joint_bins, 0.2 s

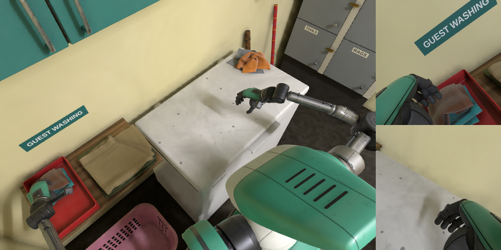R joints 53 87 -46 121 72 -50 34, 495 -302 1001, 11 14 -98, 99 12 12, 49, tips 15 15 124, 21 79 125, 4 79 125, -13 80 122, -28 82 110. L joints 54 79 -48 71 88 -34 -2, 590 594 974, 31 -2 -95, -94 -19 -30, 50, tips 15 -15 124, 21 -80 125, 4 -79 125, -12 -80 122, -28 -82 109. Torso joints 259. Base. Camera 5 263 1906, 50 -26 -83, -52 -85 -4

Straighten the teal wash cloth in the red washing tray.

128 128 128 128 128 128 128 131 128 128 128 128 128 128 128 128 128 128 128 128 128 128 128 128 128 128 128 128 128 128 149 128 137 129 126 118 129 128 142 119 128 140 122 130 135 127 128 128 128 128
